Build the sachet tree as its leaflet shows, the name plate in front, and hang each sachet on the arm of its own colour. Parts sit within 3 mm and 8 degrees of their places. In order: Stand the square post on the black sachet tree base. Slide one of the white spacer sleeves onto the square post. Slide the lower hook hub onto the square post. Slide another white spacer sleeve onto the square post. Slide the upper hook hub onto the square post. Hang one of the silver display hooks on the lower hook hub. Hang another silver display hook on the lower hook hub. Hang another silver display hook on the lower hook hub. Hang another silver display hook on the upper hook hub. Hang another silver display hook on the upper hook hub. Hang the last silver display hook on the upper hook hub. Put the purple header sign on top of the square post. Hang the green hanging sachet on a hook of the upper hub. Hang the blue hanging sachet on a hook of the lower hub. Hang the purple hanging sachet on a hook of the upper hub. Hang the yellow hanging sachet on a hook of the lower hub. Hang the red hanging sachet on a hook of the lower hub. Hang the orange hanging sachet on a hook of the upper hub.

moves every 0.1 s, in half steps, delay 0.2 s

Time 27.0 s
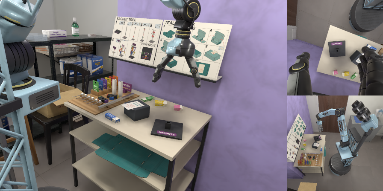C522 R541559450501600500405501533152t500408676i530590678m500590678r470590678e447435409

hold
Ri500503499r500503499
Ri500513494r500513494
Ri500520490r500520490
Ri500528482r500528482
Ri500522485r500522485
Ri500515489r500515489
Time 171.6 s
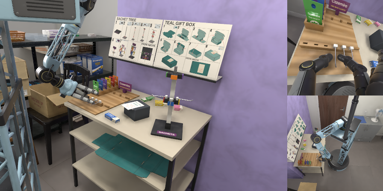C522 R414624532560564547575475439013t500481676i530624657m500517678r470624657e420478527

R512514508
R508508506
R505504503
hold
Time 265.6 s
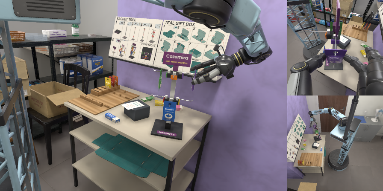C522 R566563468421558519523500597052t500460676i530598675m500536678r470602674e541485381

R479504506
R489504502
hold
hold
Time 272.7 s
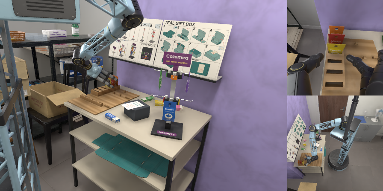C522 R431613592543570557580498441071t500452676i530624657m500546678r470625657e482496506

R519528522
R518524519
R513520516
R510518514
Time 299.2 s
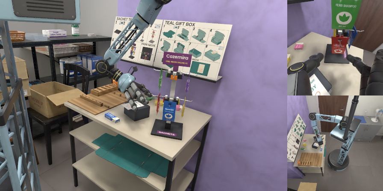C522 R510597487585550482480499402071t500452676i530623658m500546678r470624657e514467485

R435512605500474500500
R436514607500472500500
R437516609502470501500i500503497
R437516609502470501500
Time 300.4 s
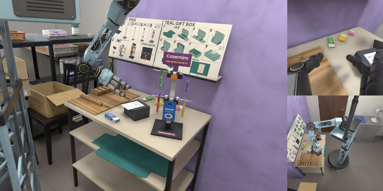C522 R471606551581549531537498407071t500452676i530622659m500546678r470624657e475474515

R441518607499462502500
R441518607500462500500
R442516608502464501500
R442514608501466503500
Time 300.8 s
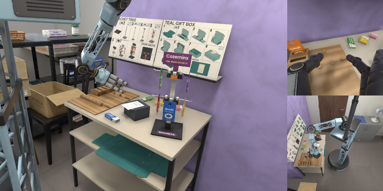C522 R459610574572549549558498418071t500451676i530622659m500546678r470624657e464475519

R447510604501470503500
R454506594501474503500
R469502568501482503500
R482500541
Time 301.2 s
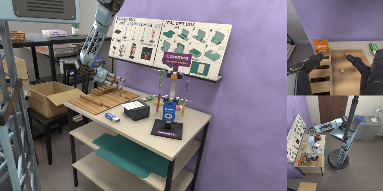C522 R447613596559549564574498433071t500451676i530622659m500546678r470624657e455478522

R494500516502494501500
hold
R503500499500498500500
hold
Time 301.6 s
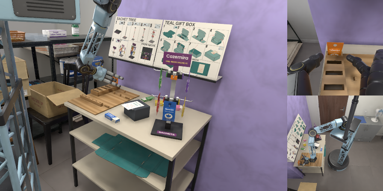C522 R442613606553549569580498439071t500451676i530622659m500546678r470624657e451479523

hold
R503502502
R507504507
R514512519
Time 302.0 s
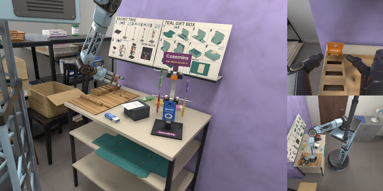C522 R442613606553549569580498440071t500451676i530622659m500546678r470624657e452479523

R518516527499500502500
R520520528
R519516525
R517514521502498501500
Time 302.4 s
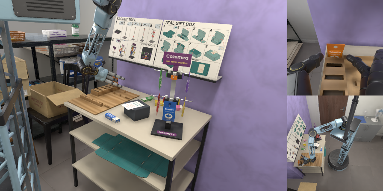C522 R444616609553550569580498440071t500451676i530622659m500546678r470624657e452481522

R515510517
R511508509
R506504506
hold
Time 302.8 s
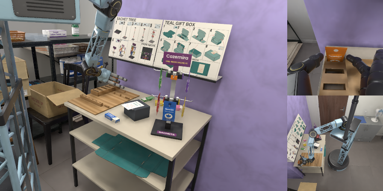C522 R448619614552550569580499440071t500451676i530622659m500546678r470624657e452485522

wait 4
Rt500503500i500502498m500496500
Rt500505500m500495500
Rm500495500
Rt500505500i500503497m500495500
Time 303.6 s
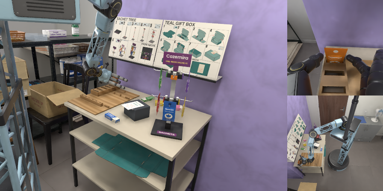C522 R448619615552550569580499441070t500452676i530622659m500546678r470624657e452486521

Rt500505500m500495500
Rt500505500m500495500
Rt500505500m500495500
Rt500501500m500497499
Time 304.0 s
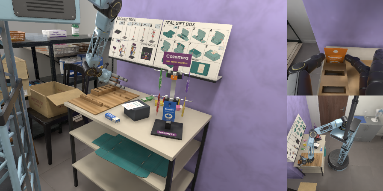C522 R448619615552550569580499441059t500457676i530621660m500540678r470624657e452486521

Rt500504499i500501499m500492498r500496504
Rt500505499i500496504m500490498r500493506
Rt500506499i500492506r500493506
Rt500506499i500492506r500492506
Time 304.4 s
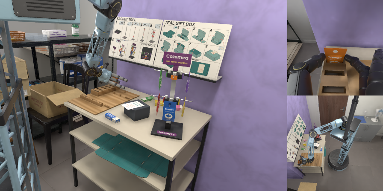C522 R448619615552550569580499441055t500459676i530620661m500537678r470623659e452486521

R500494500t500507499i500492506m500491499r500492506
R500488500i500492505r500492506
R500480500r500492505
R501472498i500497502r500492505
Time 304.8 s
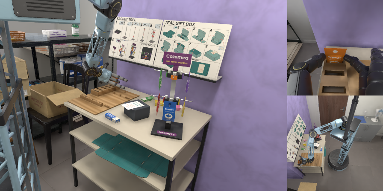C522 R448619615552550570580499441053t500460676i530611668m500536678r470613666e452485521

R500466500i500495503
R500462500i500494503r500493504
R503464488i500497502m500492498
R509466468i500498501e516458501
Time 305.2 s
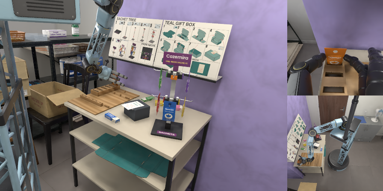C522 R448613615552550570581499441052t500460676i530605672m500536678r470605672e454481522

R516468443i500497501r500497501
R523474419500498500500i500499500
R529478399i500498500r500497501
R533480385500496500500i500497501r500496501
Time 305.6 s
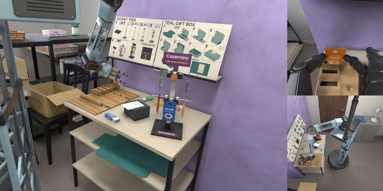C522 R450606607552550570581499441052t500460676i530600675m500536678r470599675e457472522

R533480378
R536482377500496500500i500496502r500498501
R535484375e547476481
R537484376501496498500
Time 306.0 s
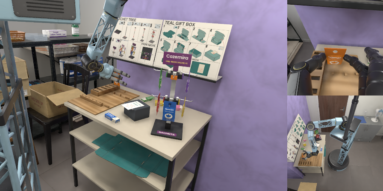C522 R456602584549550571582500443052t500460676i530597675m500536678r470595676e468464519

R535484375
R538486374501496498500
R537484376500496500500e539492478
R538484374500496500500
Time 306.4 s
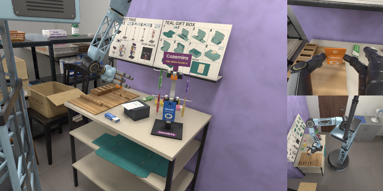C522 R463599559547550572584499446052t500460676i530595676m500536678r470595676e478459514

R537484376501496498500
R538484374501496498500
R540484375501494498500e541512474
R539484377500494500500e538516475
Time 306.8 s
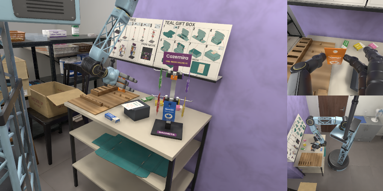C522 R471596535545550574586499449052t500460676i530595676m500536678r470595676e486458509

R539484377500494500500e539522471
R542484376501494498500e543528468
R543480377501494498500e542530466
R543480377501494498500e539534466
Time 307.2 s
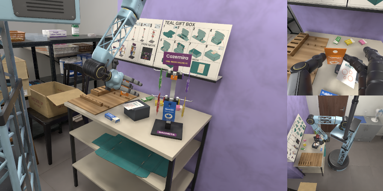C522 R478592510541550576588499453052t500460676i530595676m500536678r470595676e495461503

R545478379500494500500e539532463
R548478381500492500500e541532460
R553476381503492499500e545534458
R554474382503492499500e540538457
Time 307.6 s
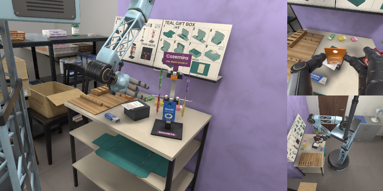C522 R487587486538550578590499457052t500460676i530595676m500536678r470595676e503466497

R559470386501492498500e538532458
R563468391501490498500e547520447
R572462399501490498500e561494430
R582458406500490500500e563472424
